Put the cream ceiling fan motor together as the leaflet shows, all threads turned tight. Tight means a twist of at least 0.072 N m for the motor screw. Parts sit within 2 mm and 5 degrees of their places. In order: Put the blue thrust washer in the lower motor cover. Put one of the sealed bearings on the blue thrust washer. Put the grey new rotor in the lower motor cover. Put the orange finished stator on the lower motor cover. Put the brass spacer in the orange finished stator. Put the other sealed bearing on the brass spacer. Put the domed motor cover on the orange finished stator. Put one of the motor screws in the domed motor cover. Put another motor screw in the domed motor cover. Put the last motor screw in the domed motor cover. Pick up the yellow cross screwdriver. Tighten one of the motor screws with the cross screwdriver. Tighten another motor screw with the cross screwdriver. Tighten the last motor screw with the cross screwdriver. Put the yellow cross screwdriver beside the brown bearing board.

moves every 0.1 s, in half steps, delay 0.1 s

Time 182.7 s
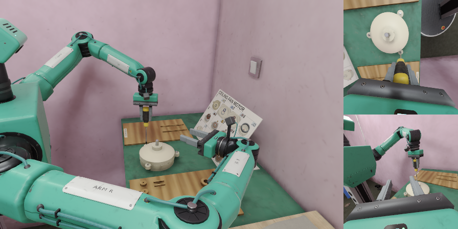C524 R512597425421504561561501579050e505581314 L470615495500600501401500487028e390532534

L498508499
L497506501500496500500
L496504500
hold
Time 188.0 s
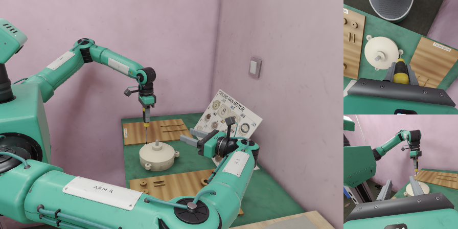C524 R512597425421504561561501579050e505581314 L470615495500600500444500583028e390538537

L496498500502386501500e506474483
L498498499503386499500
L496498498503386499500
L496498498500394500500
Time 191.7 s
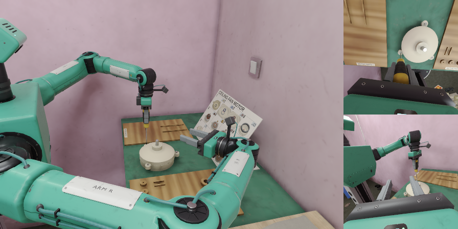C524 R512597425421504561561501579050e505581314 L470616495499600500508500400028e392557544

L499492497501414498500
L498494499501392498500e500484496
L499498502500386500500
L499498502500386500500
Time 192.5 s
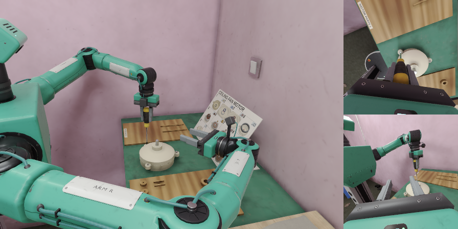C524 R513597425421504561561501579050e505581314 L471615495500600500600500492028e391551542

L497498501500386500500
L497498501502386501500
L497498501502388501500e502482492
L497498501503386499500
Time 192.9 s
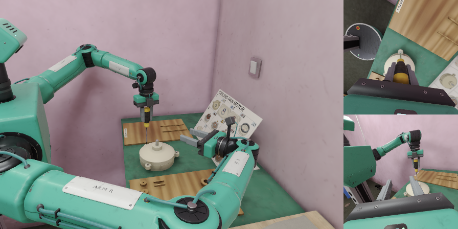C524 R512597425421504561561501579050e505582314 L471615495500600500574500568028e391547541

L496496500503386499500
L496498500501386498500e502478490
L497498501500386500500
L496498500502386501500
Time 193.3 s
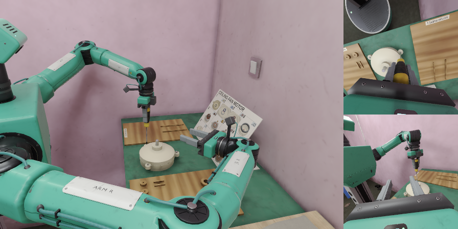C524 R512597425421504561561501579050e505581314 L470615495500600500501500600028e390542539

L496498500502386501500
L496498500502386501500e502474486
L496496498501386498500
L496496498503386499500
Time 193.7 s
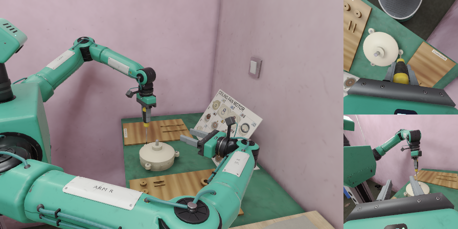C524 R512597425421504561561501579050e505582314 L470615495500600500428500569028e390537536

L496498498502386501500e507472481
L497498501502386501500
L498500499500394500500e507496494
L498504499500432500500
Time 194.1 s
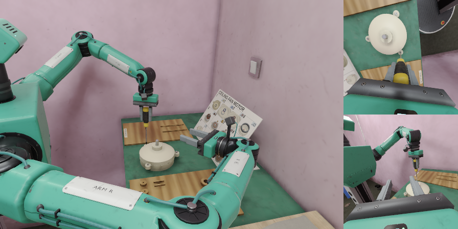C524 R512597425421504561561501579050e505581314 L470615495500600501400500495028e390532534

L497510501500472500500e507518508
hold
hold
hold
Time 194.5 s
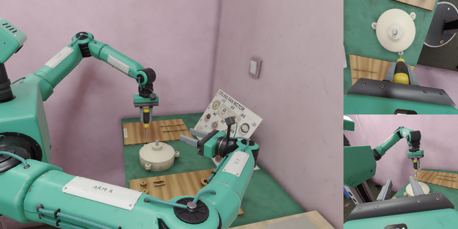C524 R512597425421504561561501579050e505581314 L470616495500600500403500474028e391534535

L497506501500546500500
L497508501500592500500
L496508503498616499500e504532515
L496508503498616499500e502530514
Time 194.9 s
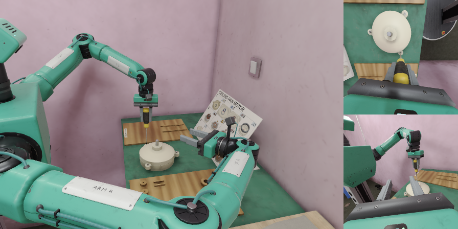C524 R512597425421504561561501579050e505581314 L470616495500600500401500515028e391537537

L496508503498616499500e506530511
L499508502500616500500
L499508502500618500500
L499508502500618500500
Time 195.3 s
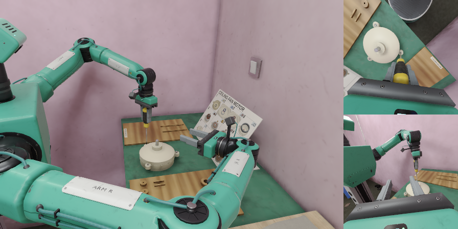C524 R512597425421504561561501579050e505581314 L470616495500600500443500582028e391543539

L499508502498616499500e505526509
L499508502499616497500e504522506
L499508502499616497500e503524508
L500508500499614497500e506526507
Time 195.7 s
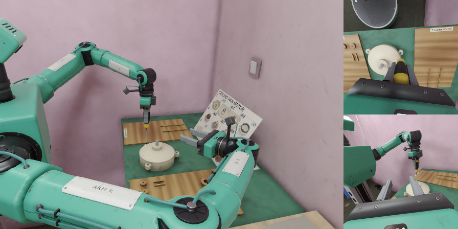C524 R512597425421504561561501579050e505582314 L470616495500600500521500598028e391547541

L500508500501596498500e506522505
L500508500499576497500e505518504
L499508502499566497500
L500508500499564497500
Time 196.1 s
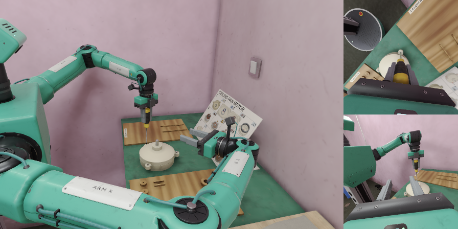C524 R512597425421504561561501579050e505581314 L470616495499600500575501566028e391550542

L500508500499564497500
L500508500499564497500
L500508500499562497500
L500508500499562497500e504510502
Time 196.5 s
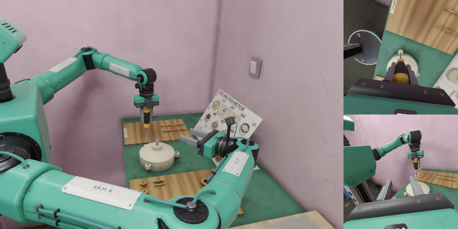C524 R512597425421504561561501579050e505581314 L470616495499600500596501528028e392552542

L500508500499564497500e501510503
L500508500499564497500e501512503
L500508500499564497500e500516504
L500508500497562496500e500516504
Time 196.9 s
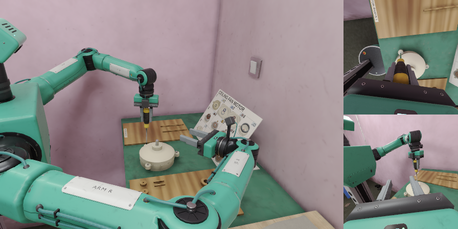C524 R512597425421504561561501579050e505582314 L470616495499600500599501484028e392553542

L498508499497562496500e500516504
L498508499497564496500e504512502
L499508497499564497500e503514504
L499508497499560497500
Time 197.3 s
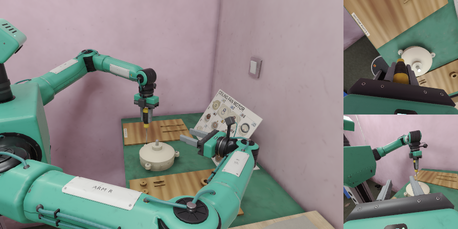C524 R512597425421504561561501579050e505581314 L470616495499600500582501443028e392555543

L499508497498548499500
L498500499500500500500
hold
hold
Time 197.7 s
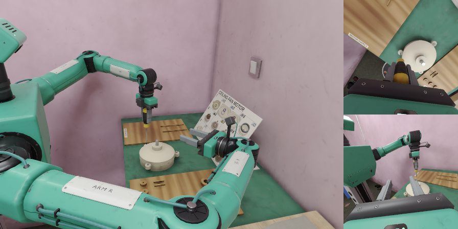C524 R513597425421504561561501579050e505581314 L470616494499600501573501431028e393556543

hold
hold
L497496501
L500476500498500499500
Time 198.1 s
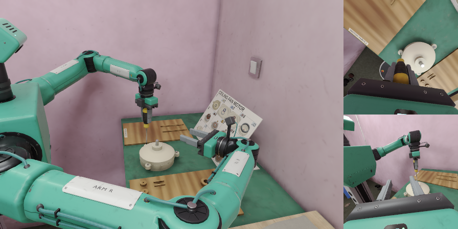C524 R512597425421504561561501579050e505581314 L470616494499600501573501432028e392556543

L501456498499492497500
L507454494499454497500e505472489
L515468492501412498500e514470484
L519478491500388500500e520472481
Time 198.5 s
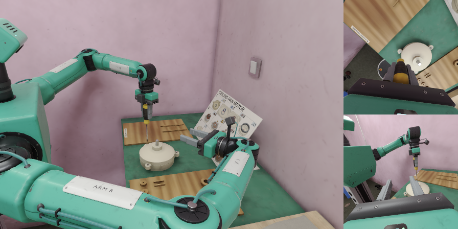C524 R512597425421504561561501579050e505581314 L472609494500600500586500449028e393551541

L522480491502384501500e523474480
L530482488502384501500e530474474
L537486482503384499500e537474469
L542488480501384498500e540474466
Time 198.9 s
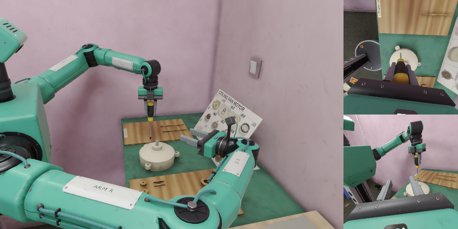C524 R512597425421504561561501579050e505581314 L478606492500600500596500529028e398545536

L542488480501382498500e541474464
L544492481501382498500e542478462
L544498481502384501500e544480459
L544498481503384499500
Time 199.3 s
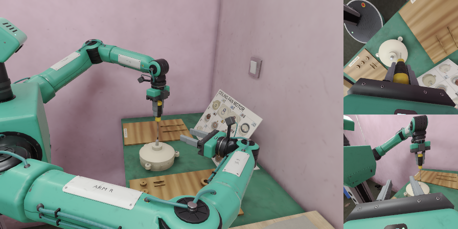C524 R512597425421504561561501579050e505581314 L487604487500600500542500591028e406539529

L544498481503384499500
L542502482501384498500
L540506481501384498500e539486454
L537508482500384500500e538486452
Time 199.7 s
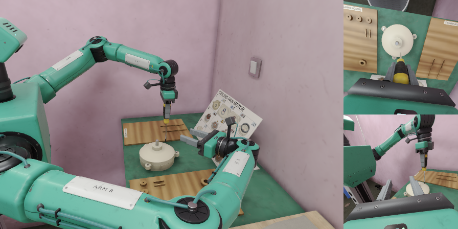C524 R513597425421504561561501579050e505581314 L497605483500600500461500592028e414536520

L536508484503384499500
L530510488503382499500
L522510491501382498500
L516510494500382500500
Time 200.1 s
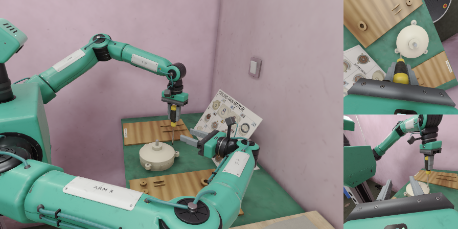C524 R513597425421504561561501579050e505581314 L505607480500600500405499532028e419533511

L511510494500384500500
L509512495502384501500e517484464
L504516497503392499500e514484467
L501516498501430498500e512496479
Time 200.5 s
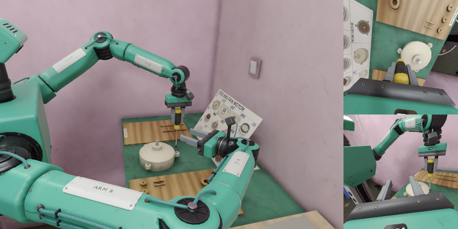C524 R513597425421504561561501579050e505581314 L507610479499600500412499452028e422529504

L498516499500472500500e511508492
L499508502
hold
hold
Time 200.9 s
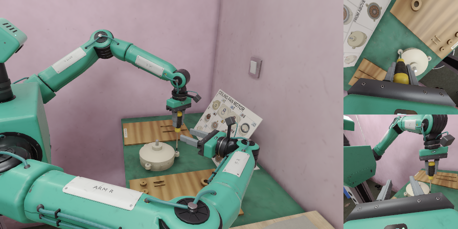C524 R513597425421504561561501579050e505581314 L508613479499600500425500434028e423529503

L496498500
hold
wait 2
L496498503
hold
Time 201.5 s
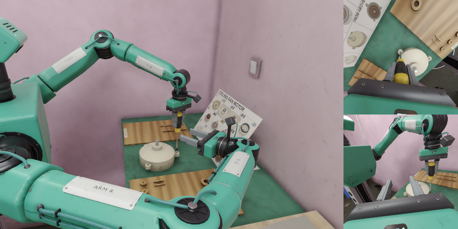C524 R513597425421504561561501579050e505581314 L508613479499600500424500435028e423529504

hold
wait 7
L497502501
L497508501
L497514501
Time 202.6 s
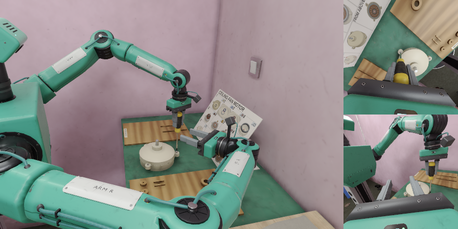C524 R513597425421504561561501579050e505581314 L508614479499600500424499435028e423530504

hold
L496504500
hold
hold
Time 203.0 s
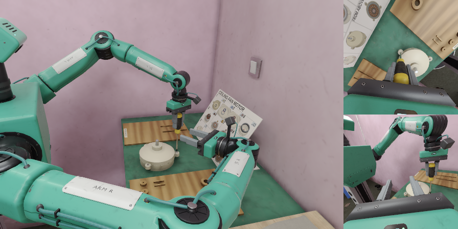C524 R512597425421504561561501579050e505581314 L508615479500600500424500435028e423530504

L497504501498500499500
hold
hold
L497504501498544499500
L496506500498590499500
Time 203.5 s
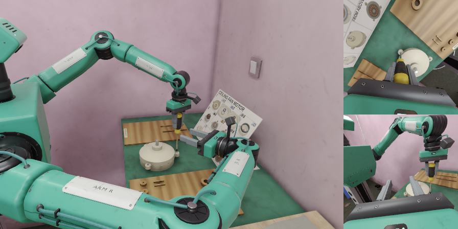C524 R512597425421504561561501579050e505581314 L508615479500600500423500436028e423531505

L496506500498612499500
L496506500498614499500
L497506501497614501500
L497504501497614501500e505534518
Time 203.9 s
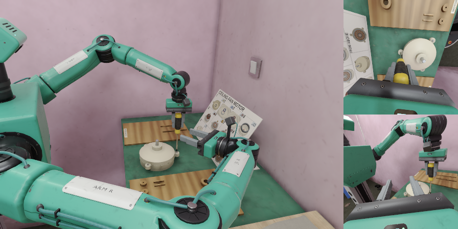C524 R512597425421504561561501579050e505581314 L508615479500600501400500509028e423537510

L496504500497614501500
L496504500497616501500
L496504500497616501500
L497504501497614501500
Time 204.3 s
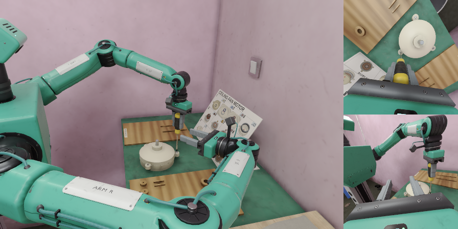C524 R513597425421504561561501579050e505581314 L508615479500600501439499579028e423542514

L497504501497614501500e506528510
L497504501497614501500
L497504501498616499500
L497504501498614499500
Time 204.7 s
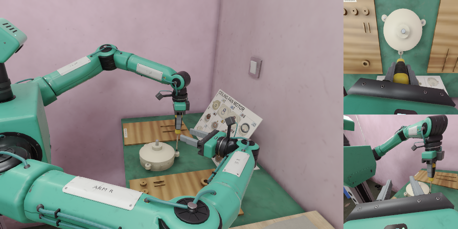C524 R512597425421504561561501579050e505581314 L508615479500600500515500599028e424547516

L497504501500614500500
L497504501500614500500e507522503
L497504501500614500500
L497504501498614499500
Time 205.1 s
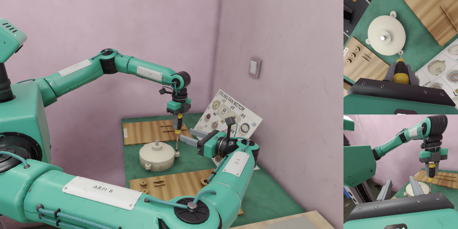C524 R512597425421504561561501579050e505581314 L508615479500600500582500557028e424551518

L497504501498616499500
L498504499498614499500
L498504499500614500500e507518499
L498504499498614499500
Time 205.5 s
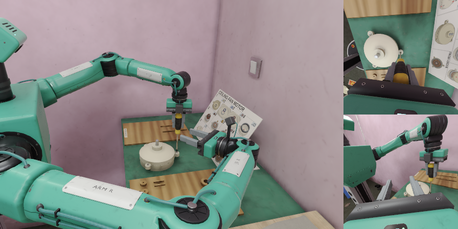C524 R512597425421504561561501579050e505581314 L508615479500600500598500480028e424555519

L498504499498614499500
L498504499498614499500
L498504499498616499500e504518502
L498502499498608499500
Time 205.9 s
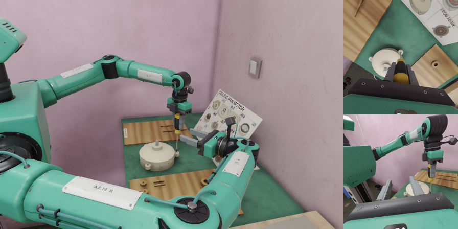C524 R512597425421504561561501579050e505581314 L508615479499600501553501415028e425558519

L498496499498570499500
L498490499498520499500
L498488499499460497500
L496492498499414497500
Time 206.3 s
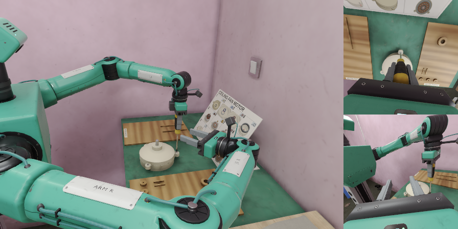C524 R513597425421504561561501579050e505581314 L508614479499600500519500402028e425558520

L497496501501392498500e501486494
L496498503500388500500
L497496501500386500500
L497498501500386500500
